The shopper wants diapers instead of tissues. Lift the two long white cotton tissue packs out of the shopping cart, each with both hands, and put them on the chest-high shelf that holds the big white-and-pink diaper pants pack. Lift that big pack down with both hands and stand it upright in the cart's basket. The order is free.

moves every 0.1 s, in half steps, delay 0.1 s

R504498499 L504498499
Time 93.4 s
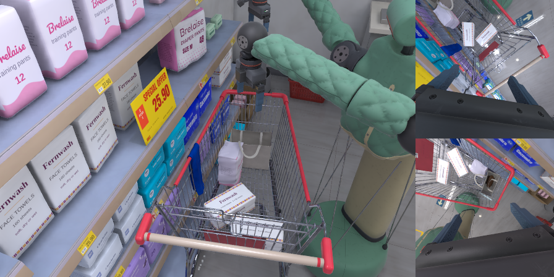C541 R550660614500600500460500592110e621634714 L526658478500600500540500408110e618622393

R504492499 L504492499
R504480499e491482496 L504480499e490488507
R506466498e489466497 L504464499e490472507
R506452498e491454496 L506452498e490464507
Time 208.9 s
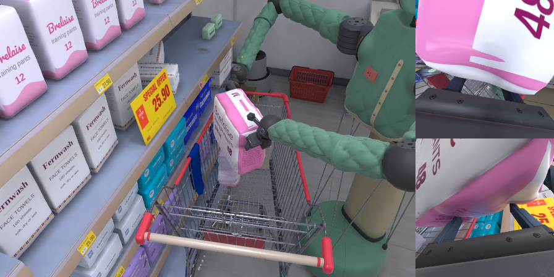C541 R508732569459537417460411480107e593661713 L539735508484585549591494540069e611638382

L499494509
hold
hold
hold
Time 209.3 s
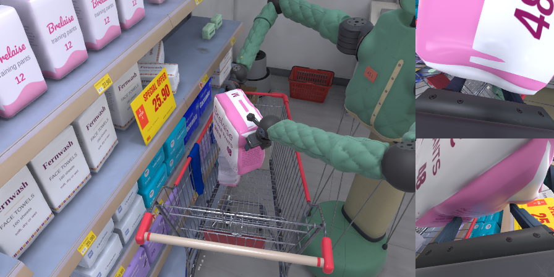C541 R507732569459537417460411480107e593661713 L538735508484585549591494540069e610638382

R508480487 L498494513502502499500
R497464480495500504500 L491502518
R455370457488504521500 L486512515503504497500
R493468468497506503500 L482520510503508497500
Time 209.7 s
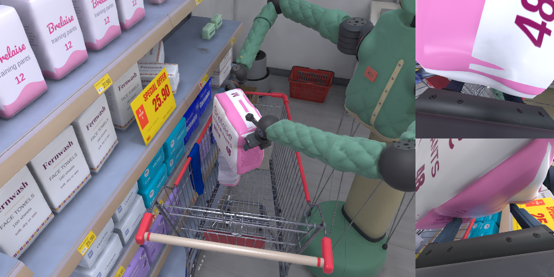C541 R503724567455533417466408482108e591661712 L537737509486586549592492539069e609641384

R545586484506510481500 L484530502503510497500
R546586481504512482500 L487540492500512494500
R521536469501512491500 L485536488500512494500
R514526461501512496500 L485538488501512496500
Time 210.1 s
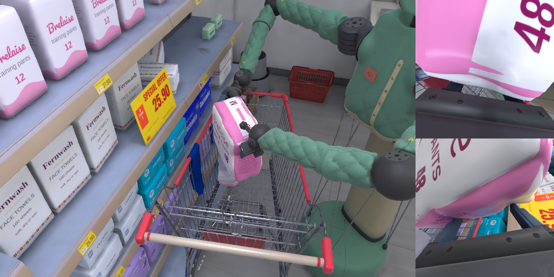C541 R508741566451543425455413479108e587664710 L533747505494587549594488533069e607650384

R515536463502512495500 L483546489501514496500
R513542464504514494500 L479552488501514496500
R513550466504516494500 L477560489502516493500
R513556466504516494500 L473568490501518491500
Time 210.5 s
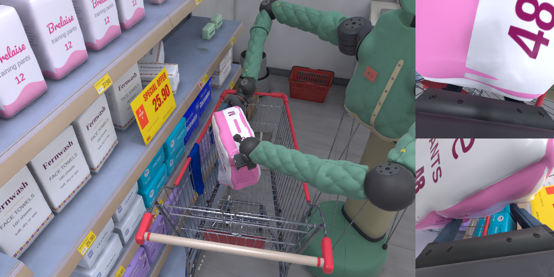C541 R509752562443549434450416480108e579668705 L529760499504588548596483523069e606662385

R512556468504516494500 L475566494499518492500
R511550471504516494500 L477560495500516494500
R512536473502512495500 L484542503501514496500
R512522474501506496500 L492524507501510497500
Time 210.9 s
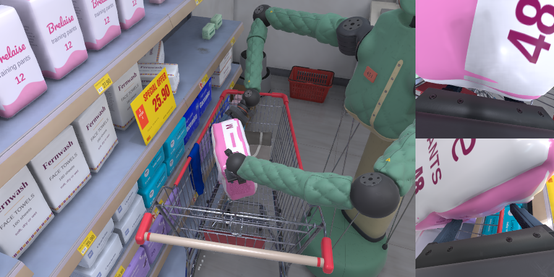C541 R510764559437556446444419482108e571675698 L523774495514588546597478513069e602674391

R509504478 L498506511
hold
R506492481
hold
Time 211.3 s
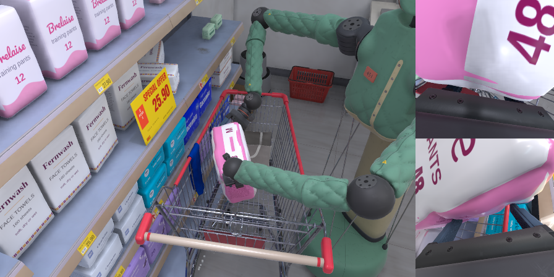C541 R511766559437557447443420482108e570675697 L523776494515588546597477511069e602675391

hold
hold
hold
Re477494483
hold
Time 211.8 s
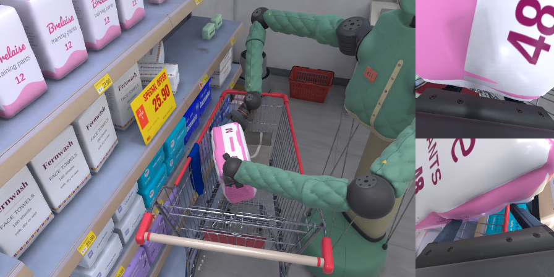C541 R510766559437557447443420482108e569675696 L523776494515588546597477511069e602675391

Re474490480
Re471484478
hold
Re473488478
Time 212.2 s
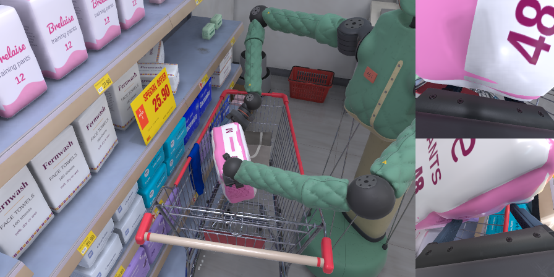C541 R510766559437557447443420482108e567671695 L523776494515588546597477511069e602675391

Re470484476
Re470484475
Re472488476
hold
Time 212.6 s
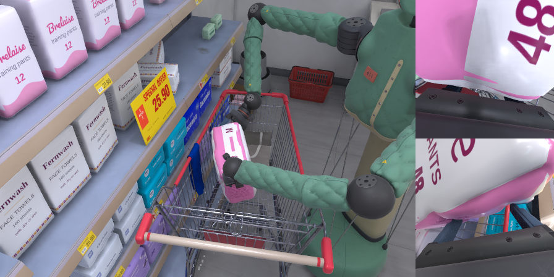C541 R511766559437557447443420482108e564667693 L523776494515588546597477511069e602676391

hold
hold
R505490483 L502492518
R507498485494502502500 L498498518500506500500
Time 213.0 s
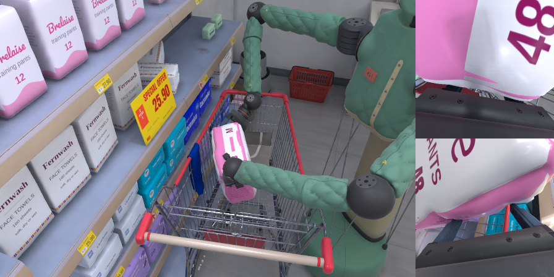C541 R511766559437557447443420482108e564667693 L523776494515588546597477511069e602675391

R512510485494506502500 L491508516498510501500
R520528484494512502500 L480524516497518503500
R525544487492520503500 L472538516495524504500
R531562487491528505500 L464552519493530505500
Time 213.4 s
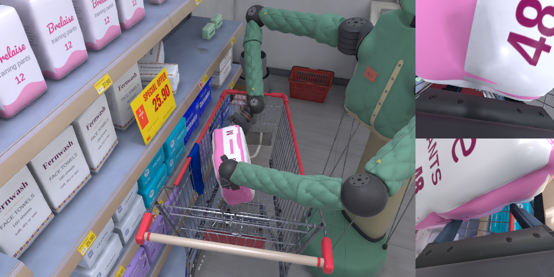C541 R514774560430555455443419489108e560673689 L518783494519589541598479501069e597680398

R533570486492532507500 L459562521493536505500
R534574482492532507500 L457566522492536507500
R529574479492532507500 L459564523493534509500
R521574476493528509500 L464562519493530509500
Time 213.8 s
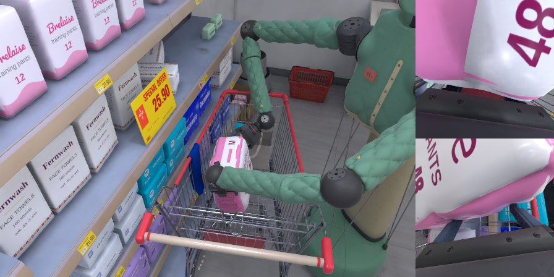C541 R520792560418551473445416506108e553690676 L508798494524592530596482477069e589689413

R513572472493522511500 L468564518491526510500
R504570469493518511500 L469562513491522512500
R498570469494516513500 L470560513492520513500
R493568468494514513500 L470558513492516513500
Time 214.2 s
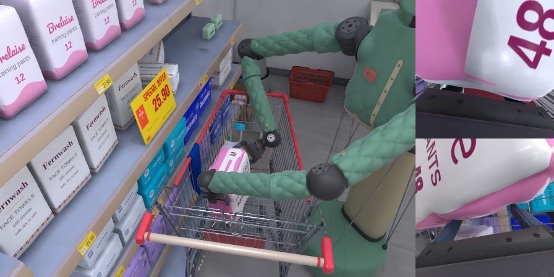C541 R522810557412545487453413516108e550708662 L499813493521595521592487463069e585698426

R491564469494514513500 L473558514494516513500
R493556473495510510500 L481552513495514510500
R493548475496506508500 L490546514496510508500
R493536481496502506500 L499538515
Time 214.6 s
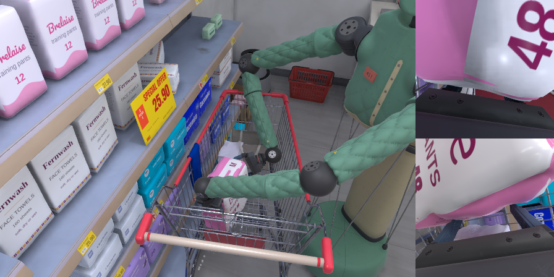C541 R522825555409540495459411520108e551722652 L493826493517597516589492455069e583706436

R495528485 L505534515497502503500
R495524485 L509530518
R493522486 L509528518
R493520486 L508526516
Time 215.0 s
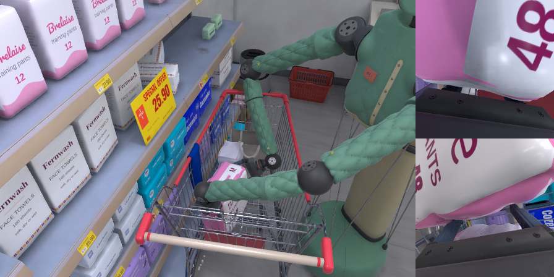C541 R522833555408540496460411521108e553727649 L493834492516598515589492455069e584712442

R493514486 L508520516
R493508486 L509514518
R493502486 L510512518
hold
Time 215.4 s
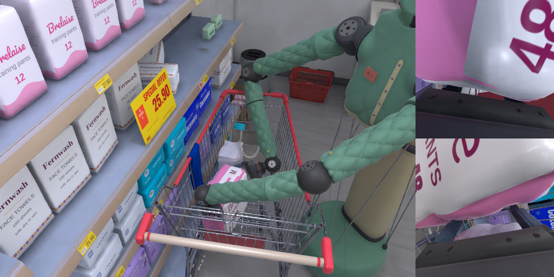C541 R522837555408540496460411521108e554730648 L493837493516598515589493455069e584715445

R490494484 L507504514
hold
hold
hold
hold
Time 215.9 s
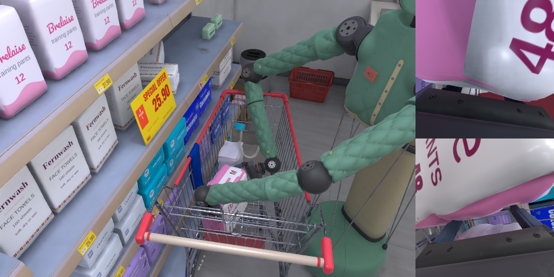C541 R522837555408540496460411521107e554730648 L493838492516597516589493455069e585715445

R493492487
R495490491 L506500511
R495490498499498503500 L503500503
R498488505501498502500 L499498496
R502488512502498499500 L494494489
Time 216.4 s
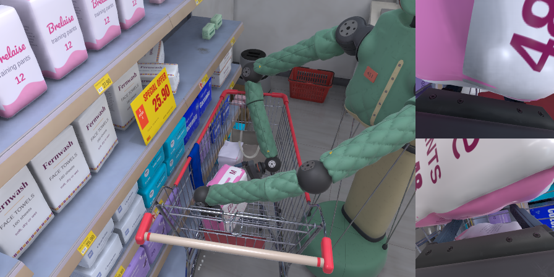C541 R522836556408540496460411521108e554729649 L492838491516597516589493454069e585715446

R503488516502498499500 L491492482
R505486520502498499500 L493490479
R501474521503498497500 L493476479494502500500
R495458517503500497500 L497460484487502500500
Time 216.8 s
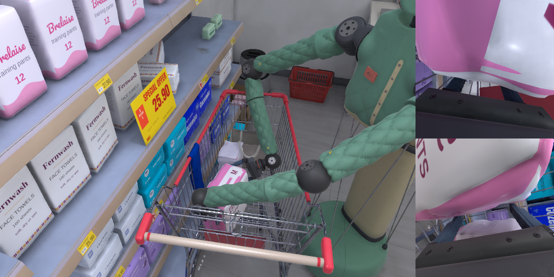C541 R523834560409542496458411518107e555726654 L489836487517598514588492454068e584714446

R489440512501502496500 L501444491480502498500
R485430512500502494500 L506436494478504497500
R487426511499502492500 L507428495476506498500
R484424508497502492500 L507428495475506496500
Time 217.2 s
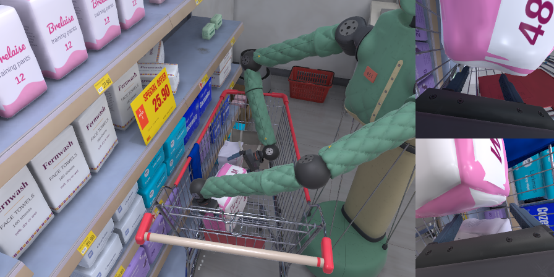C541 R520820563411546497454413519107e554717662 L490823485518598498587483453068e580702443

R484424508497502492500 L508428497475504496500
R484426510500502494500 L508428497476504498500
R486426507500502494500 L507428495480504497500
R491426503499502496500 L507428495486502496500
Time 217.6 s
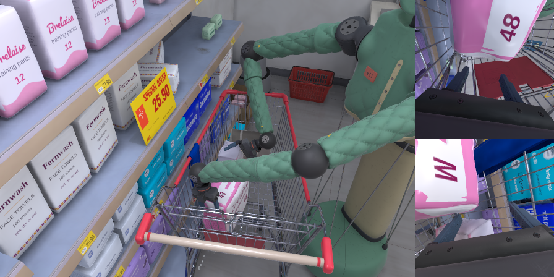C541 R516804565414551498449416521107e555707671 L491808485520596480585473454068e576689443

R506426500499500503500 L505426496500500500500
R521426495499498509500 L505422496516498503500
R531422491498498511500 L504418494529494505500
R534424488498498513500 L505420496534492505500
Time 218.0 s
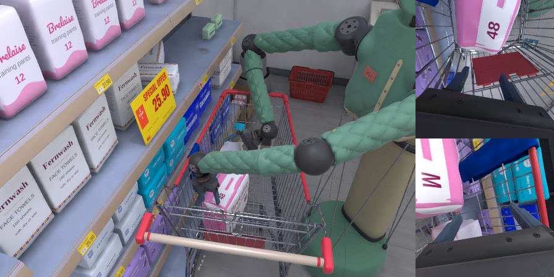C541 R519789564412548496452415522107e557702676 L491792484518598489586479454068e578679431

R535424490499498515500 L501416497534494505500
R531424491498498513500 L500416500531494504500
R519416493498498511500 L498408501524496502500
R504408494499500509500 L498402501515498501500
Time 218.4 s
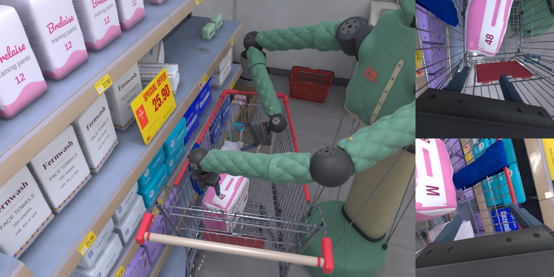C541 R525772562408540494460411522107e559699679 L491774484515598511588491454068e584673416

R494400496 L497398503
R492404494501500504500 L495404504504500499500
R494418494501502504500 L496418501
R496442495 L497442499
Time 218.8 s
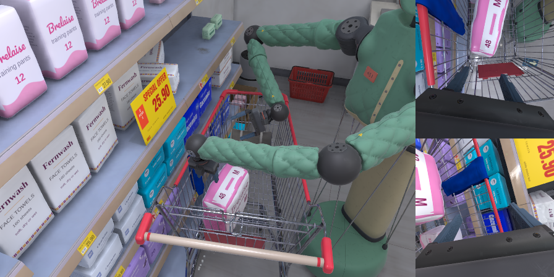C541 R523752562407537495463410522107e559693682 L489754485515598515588493454068e585664412

R499472496501500502500 L501472497
L502490499
hold
hold
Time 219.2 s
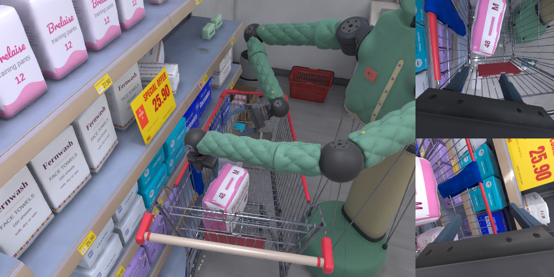C541 R522749561407537495463410522107e559692683 L489751485516598515588493454068e585662412

hold
R504496499
hold
hold
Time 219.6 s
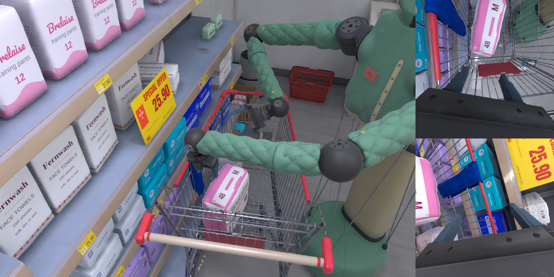C541 R522749561407536495463409522107e559692683 L489751485516598515588493454068e585662412

hold
hold
hold
hold
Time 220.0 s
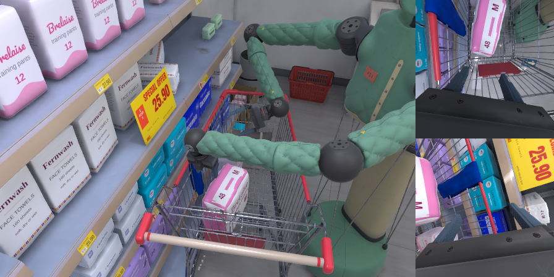C541 R522749561407536495463409522107e559692683 L489751485516598515588493454068e585662412

L504496499
hold
hold
hold
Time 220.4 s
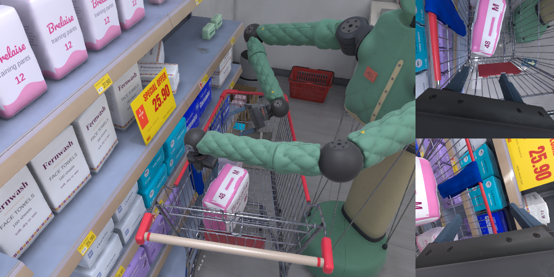C541 R522749561407536495463409522107e559692683 L489751485516598515588493454068e585662412

done
